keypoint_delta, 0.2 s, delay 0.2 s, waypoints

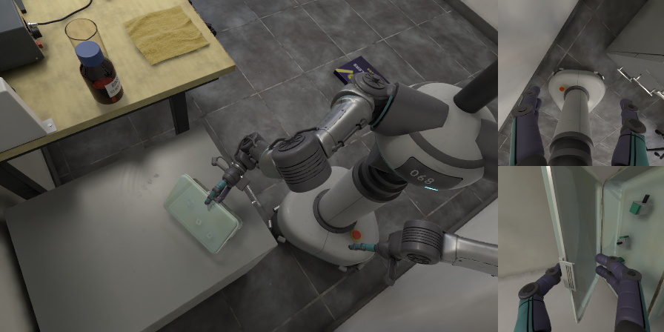R -15 670 222, -62 24 -75, 15 97 19, 32, tips 0 -22 96, 8 21 97, -8 21 97. L 361 657 102, 0 100 0, -91 0 41, 83, tips 0 50 96, 8 -49 97, -8 -49 97. Camera 1363, 10 90 43, 99 -12 0

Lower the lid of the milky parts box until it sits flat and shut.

R505506506503506502498483496t500506500i500494500m500494500 L500500500
